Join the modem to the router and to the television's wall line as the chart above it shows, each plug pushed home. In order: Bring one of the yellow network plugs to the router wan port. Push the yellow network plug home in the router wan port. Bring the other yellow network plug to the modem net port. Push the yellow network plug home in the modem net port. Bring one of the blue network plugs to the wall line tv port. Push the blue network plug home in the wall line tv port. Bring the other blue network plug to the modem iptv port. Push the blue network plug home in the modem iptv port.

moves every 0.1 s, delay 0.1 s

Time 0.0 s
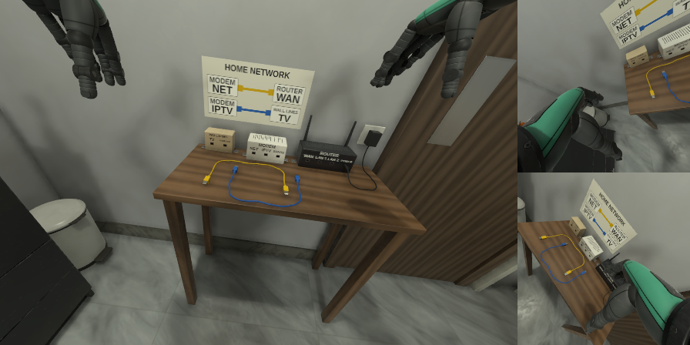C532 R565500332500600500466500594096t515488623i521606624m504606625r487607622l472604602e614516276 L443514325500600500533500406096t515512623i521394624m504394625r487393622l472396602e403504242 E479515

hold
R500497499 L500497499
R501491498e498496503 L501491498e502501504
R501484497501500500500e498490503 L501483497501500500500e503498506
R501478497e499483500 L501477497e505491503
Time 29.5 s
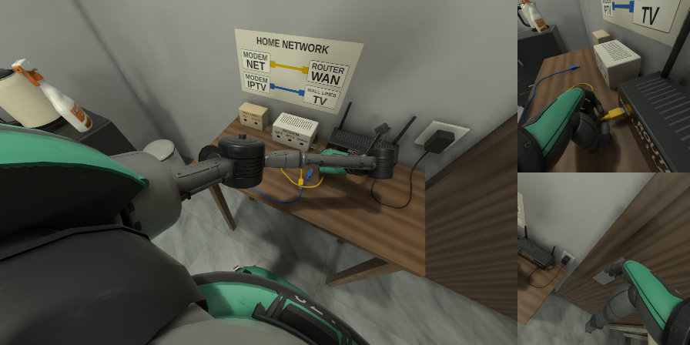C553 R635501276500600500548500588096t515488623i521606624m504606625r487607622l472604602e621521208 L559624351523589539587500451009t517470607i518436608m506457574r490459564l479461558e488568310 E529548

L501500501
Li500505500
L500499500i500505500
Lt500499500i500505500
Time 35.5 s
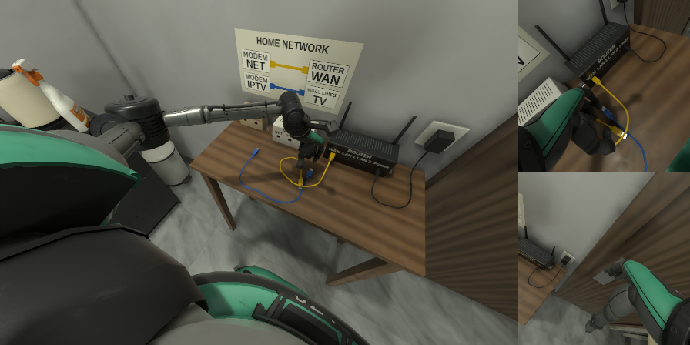C553 R635501276500600500548500588096t515488623i521606624m504606625r487607622l472604602e621521208 L536612339493595469417477449025t517481607i516426607m506456574r490459566l479461560e435554325 E529548

L495507509501536491500
L497509511501536489500
L497513511500534489500
L497515510499530490500
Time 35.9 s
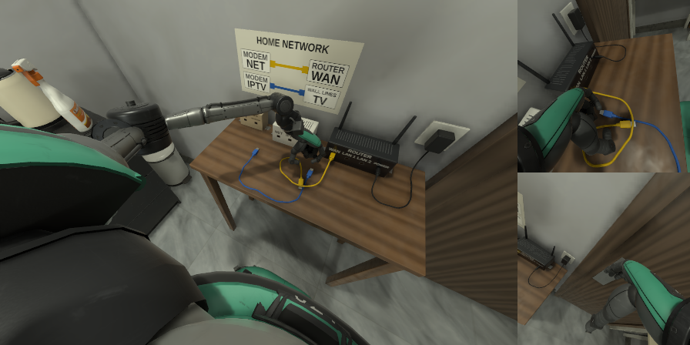C553 R635501276500600500548500588096t515488623i521606624m504606625r487607622l472604602e621521208 L534616344492596474400491497025t517481607i516426607m506456574r490459566l479461560e438558324 E529548

L497517508499523492500
L497517505500515495500
L497514503500508497500
L498510501
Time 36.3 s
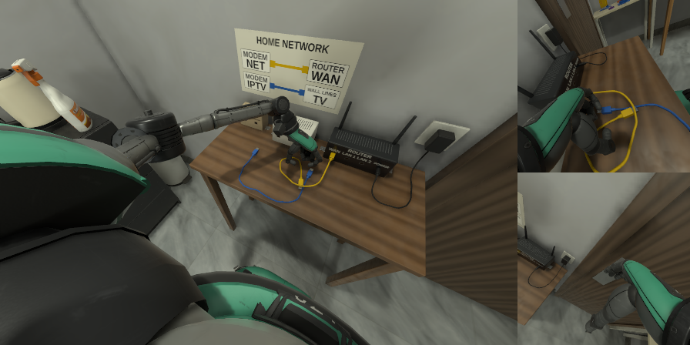C553 R635501276500600500548500588096t515488623i521606624m504606625r487607622l472604602e621521208 L533623346494596474402500522025t517481607i516426607m506456574r490459566l479461560e443563323 E529548

L499506500
L499502500501500500500
hold
L500500500
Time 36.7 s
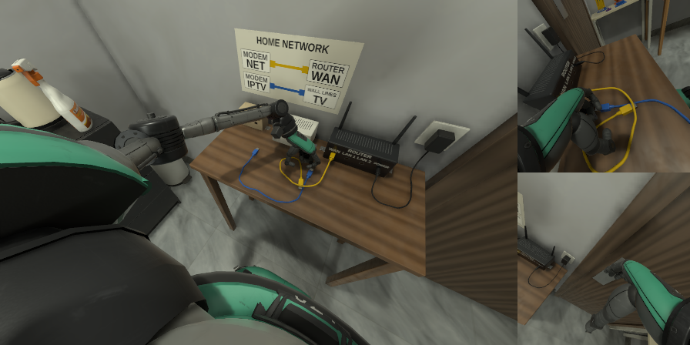C553 R635501276500600500548500588096t515488623i521606624m504606625r487607622l472604602e621521208 L533625346494597475402500522025t517481607i516426607m506456574r490459566l479461560e443563323 E529548

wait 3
L497503500
L495506501500501500500
L494510501
L496512501
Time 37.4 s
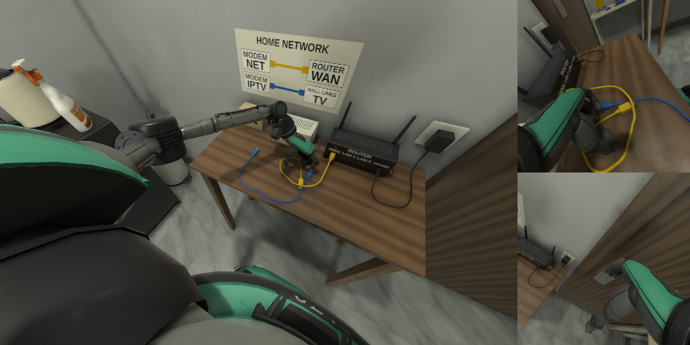C553 R635501276500600500548500588096t515488623i521606624m504606625r487607622l472604602e621521208 L532626347494597475403500523025t517481607i516426607m506456574r490459566l479461560e443564323 E529548

L499512500
L502509499499500500500
L504506496498500501500i500499501
L506506494496500502500
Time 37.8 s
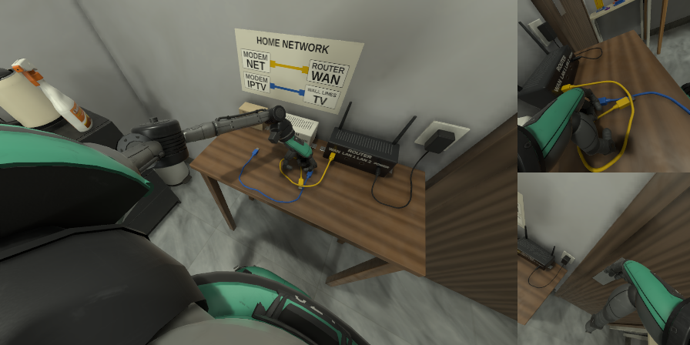C553 R635501276500600500548500588096t515488623i521606624m504606625r487607622l472604602e621521208 L532630347495596474403501523023t517481607i517428606m506456574r490459566l479461560e445566322 E529548

L508506492495500502500i499496503e512499501
L508506492495500503500i499495503e511499501
L505506490495501503500i499494503
L501506488495501503500
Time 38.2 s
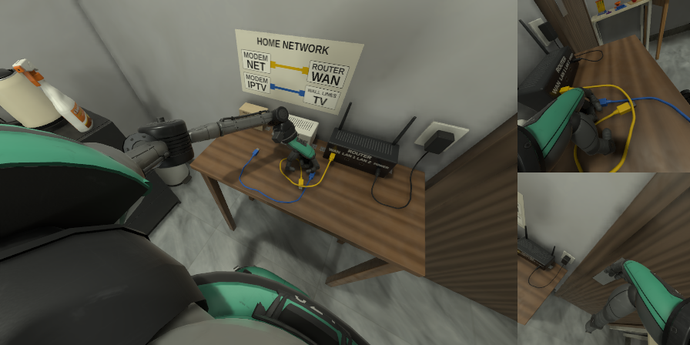C553 R635501276500600500548500588096t515488623i521606624m504606625r487607622l472604602e621521208 L535630345495594468402502522023t516481607i517429606m506456574r490459566l479461560e448566323 E529548

L499506488496501504500i499494503
L498506490496501503500i499495503
hold
hold
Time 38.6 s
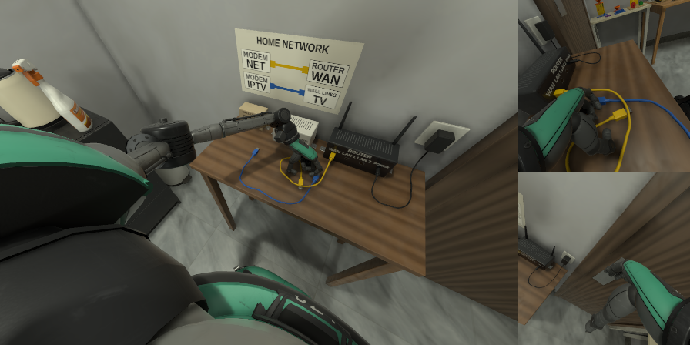C553 R635501276500600500548500588096t515488623i521606624m504606625r487607622l472604602e621521208 L535630341494592462403502522026t517481607i516424608m506456574r490459566l479461560e448566322 E529548

L499506496
Li500499501
L499506496500501503500i500500501
hold
Li500501501
hold
Lt500498500i500503500
L498503496499501503500t500496500i501505500
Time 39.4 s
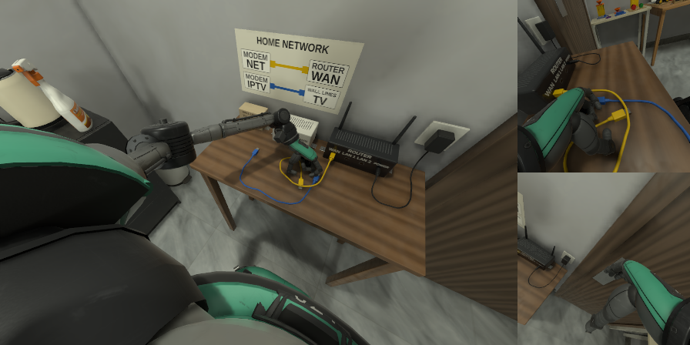C553 R635501276500600500548500588096t515488623i521606624m504606625r487607622l472604602e621521208 L535630341494592462402502522025t517481607i516425608m506456574r490459566l479461560e448566322 E529548

L497501494i501505500
L496499491497501503500i501505500
L495499488496501503500i500505500
L495501488496500502500t500499500i500505500
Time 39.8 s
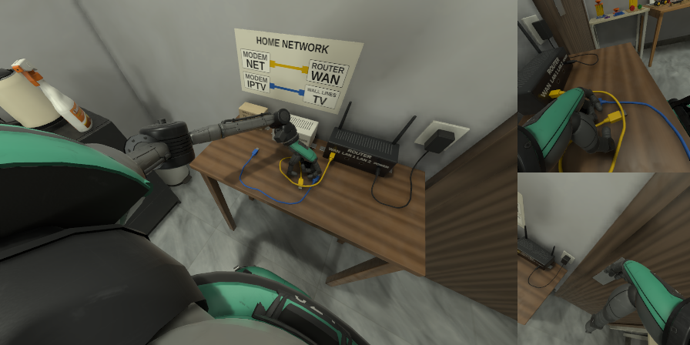C553 R635501276500600500548500588096t515488623i521606624m504606625r487607622l472604602e621521208 L533629337491590458403501523019t517477607i517430608m506456574r490459566l479461560e447567322 E529548

L496504490497500502500t501497500i501505500
L498506494t501497500i501505500
L500506498t501496500i500500499
Lt500497500i499498500
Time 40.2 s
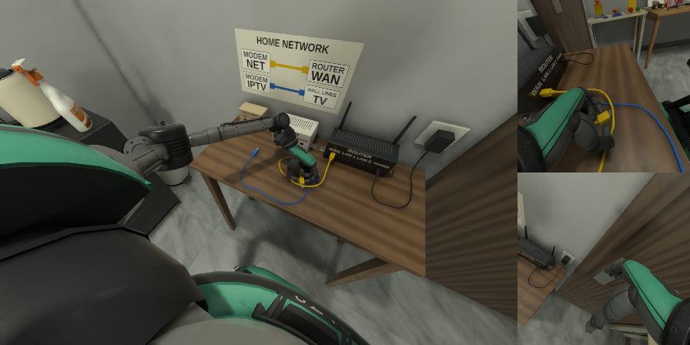C553 R635501276500600500548500588096t515488623i521606624m504606625r487607622l472604602e621521208 L532631335490589456403500522013t517474607i518435608m506456574r490459566l479461560e446568321 E529548

Lt500496500
Li500499500
Lt500496500
Lt500496500
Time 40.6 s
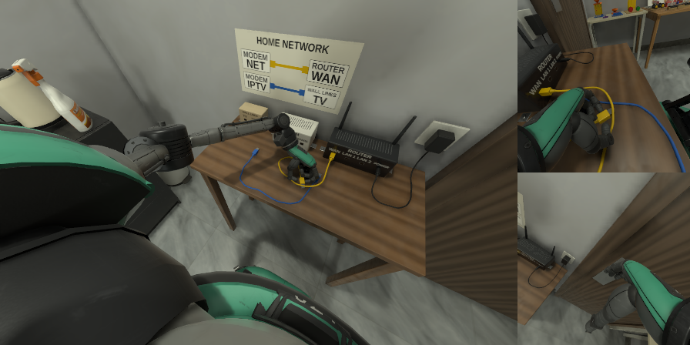C553 R635501276500600500548500588096t515488623i521606624m504606625r487607622l472604602e621521208 L532631335489589456403500522011t518471607i517433608m506456574r490459566l479461560e446568321 E529548

hold
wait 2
Lt500498499
hold
Lt500501499i500502500
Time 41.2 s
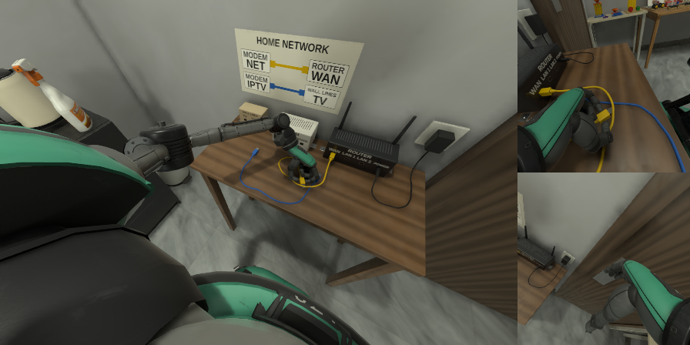C553 R635501276500600500548500588096t515488623i521606624m504606625r487607622l472604602e621521208 L532631335489589456403500522007t518467606i517433607m506456574r490459566l479461560e446568321 E529548

Lt500503500i500501500
Lt499498500i500505500
hold
Li500499500
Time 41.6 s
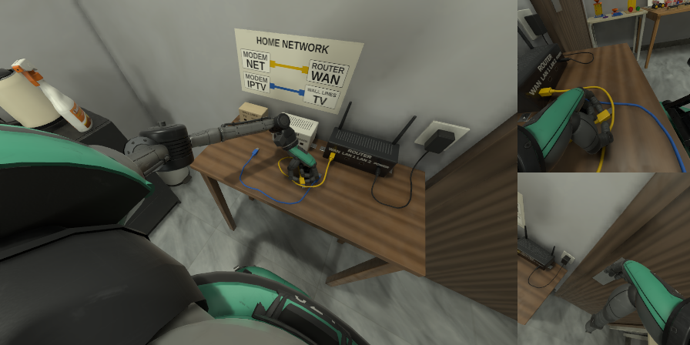C553 R635501276500600500548500588096t515488623i521606624m504606625r487607622l472604602e621521208 L532631335489589456403500522005t518467606i518437608m506456574r490459566l479461560e446568321 E529548

Lt500501500i500501500
Lt500501499i500502499
L500500500500496499500t500502499i500502499
L501499501500492499500t500505501i500498500
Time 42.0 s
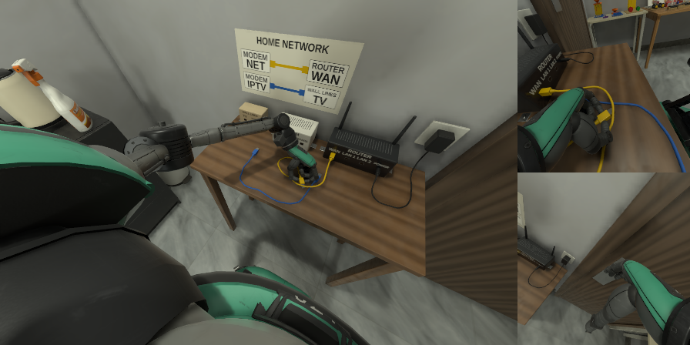C553 R635501276500600500548500588096t515488623i521606624m504606625r487607622l472604602e621521208 L532631335492589456402500519007t518468606i518437607m506456574r490459566l479461560e445568321 E529548

L501498502500489500500t499507502i499495500
L501498503500488500500
L501499502500490500500t499504500
L501500501500493500500
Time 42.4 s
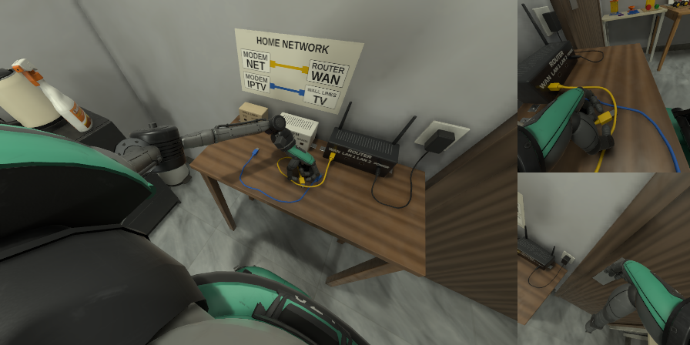C553 R635501276500600500548500588096t515488623i521606624m504606625r487607622l472604602e621521208 L533631336497589455400500505016t517475607i517432608m506456574r490459566l479461560e441568320 E529548

Lt500501499
Lt500500499
hold
L499500500
L499500500500499500500t500498500i500502500
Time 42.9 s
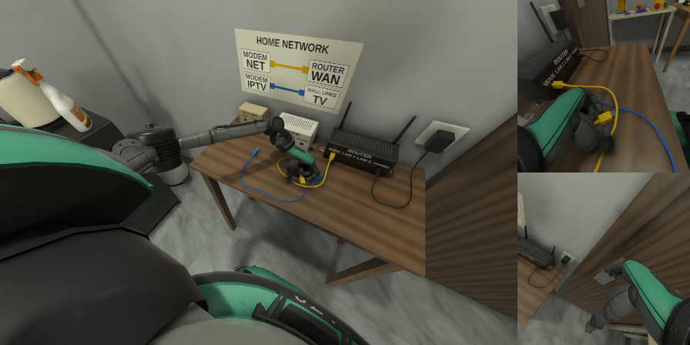C553 R635501276500600500548500588096t515488623i521606624m504606625r487607622l472604602e621521208 L533631336499589455400500502016t517475606i517432608m506456574r490459566l479461560e440568320 E529548

L500500500t501495500i501505500
hold
Li500505500
Lt500498500i500505500
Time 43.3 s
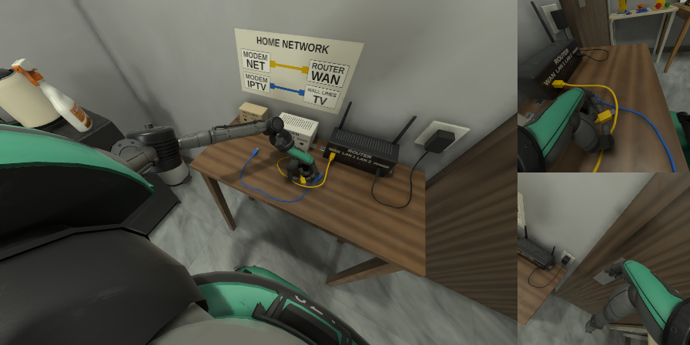C553 R635501276500600500548500588096t515488623i521606624m504606625r487607622l472604602e621521208 L533631336499589455400500501010t518471606i518436608m506456574r490459566l479461560e439568320 E529548

Lt500498500i501505500
Lt500497500i501505500
Lt500496500i500500499
Lt500498499i500503498
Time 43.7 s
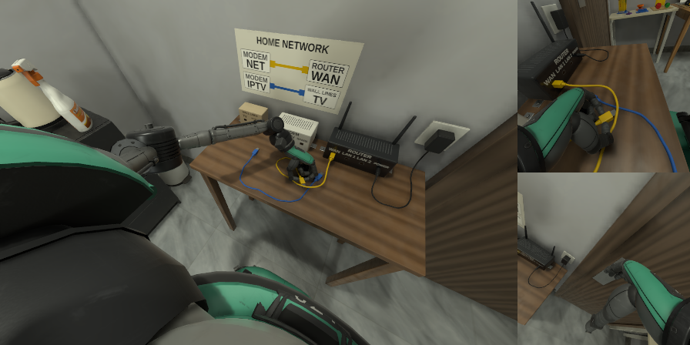C553 R635501276500600500548500588096t515488623i521606624m504606625r487607622l472604602e621521208 L533631336499589455400500501006t518469607i518440608m506456574r490459566l479461560e439568320 E529548

Lt500495498i501506497m500500497r500500498l500500498
Lt501493496i502509496r500500497
Lm500500497l501500497
Li501509496m500500497r500500497
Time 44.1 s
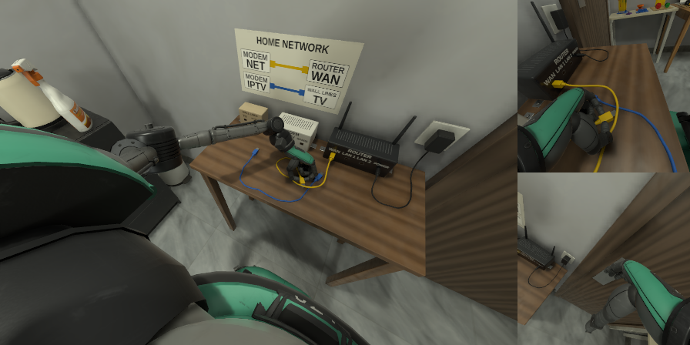C553 R635501276500600500548500588096t515488623i521606624m504606625r487607622l472604602e621521208 L533631336499589455400500501004t518468606i519441608m506456571r490459563l479461557e439568320 E529548

Lm500500497r500500497l501499498
Lt500493497m500500497l500500498
Lm500500497r500500497l500500498
hold
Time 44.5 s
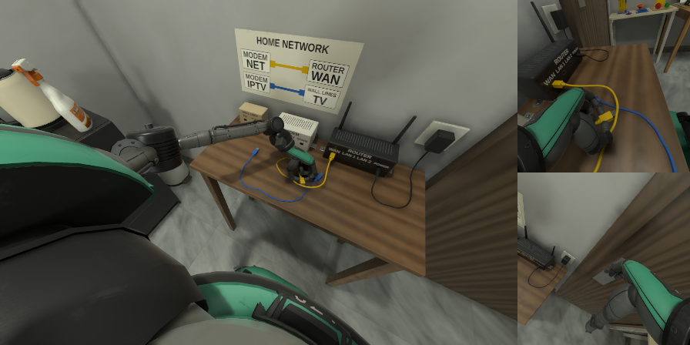C553 R635501276500600500548500588096t515488623i521606624m504606625r487607622l472604602e621521208 L533631336499589455400500501004t518467606i518441608m507456568r490459560l479460555e439568320 E529548

Lt501491496i502511495m500500497r500499497l500499498
L500498503t501486493i503515492l500499498
L500495507t502485492i504516490m500499498
L499491509500498501500t502484492i504517490m500499498r500499499l500499498
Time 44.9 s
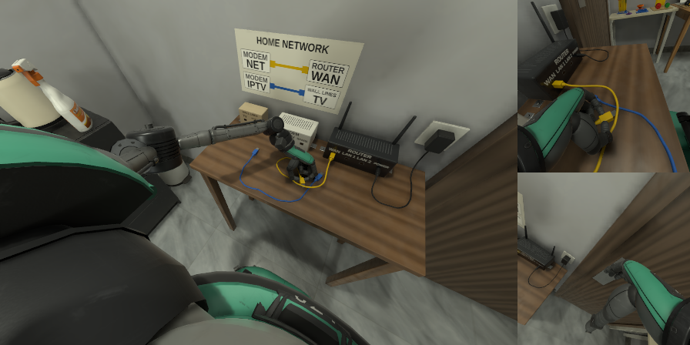C553 R635501276500600500548500588096t515488623i521606624m504606625r487607622l472604602e621521208 L533630337499589455400500501004t518467607i518441609m507456564r490459557l478460552e440568321 E529548

L497487509501494502500t502484491r500499499
L494483507502487505500l500499499e483485504
L491481505502480507500e476480504
L488482506502474510500
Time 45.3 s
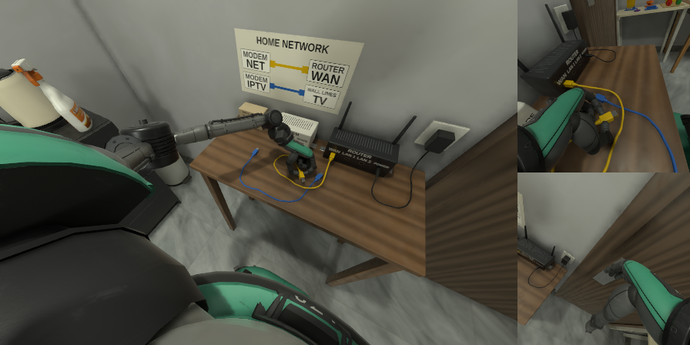C553 R635501276500600500548500588096t515488623i521606624m504606625r487607622l472604602e621521208 L532625340500590456401495488004t518467607i518441609m507455563r490458556l478458551e434562322 E529548

L487486507502469511500
L487489509502466511500
L487491509500465511500
L487494510499465510500
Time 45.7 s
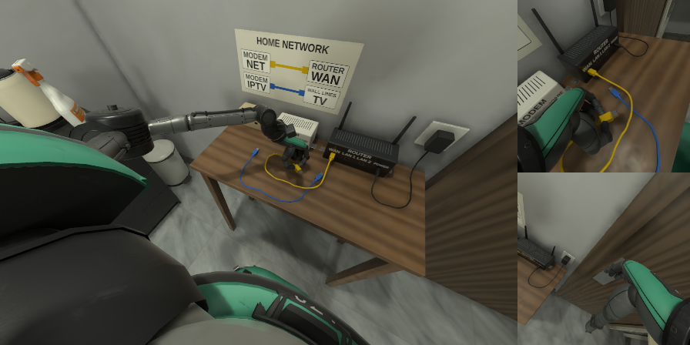C553 R635501276500600500548500588096t515488623i521606624m504606625r487607622l472604602e621521208 L527619344505592460418481446004t518468607i518441609m507455563r490458556l478458551e425555322 E529548

L487496511498465508500
L487498512498464505500
L488498513499464504500
L489499514500464502500
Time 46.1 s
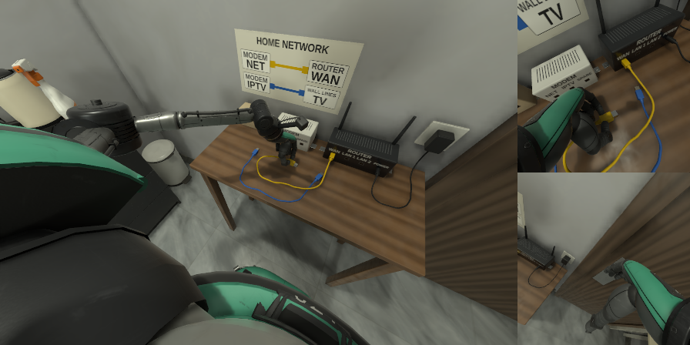C553 R635501276500600500548500588096t515488623i521606624m504606625r487607622l472604602e621521208 L521618349516592463458473414004t518468607i518441609m507455563r490458556l478458551e421554321 E529548

L489500514501463500500
L489501514503464498500e500502499
L490500514505464498500e503503500
L490500513507465498500e507506501
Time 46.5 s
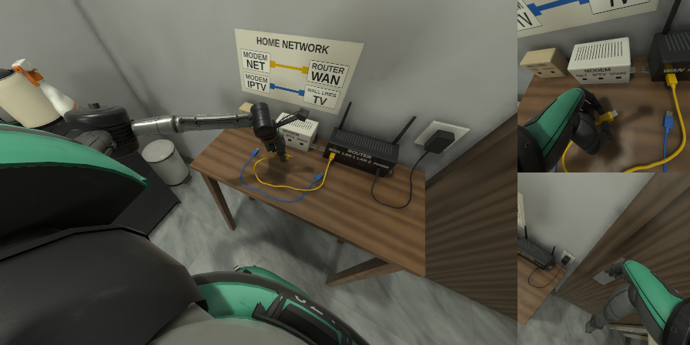C553 R635501276500600500548500588096t515488623i521606624m504606625r487607622l472604602e621521208 L518618355532592479506475403004t518468607i518441609m507455563r490458556l478458551e421555320 E529548

L490501513509465498500
L490502512511465499500
L491501511512465500500
L492503511512469501500
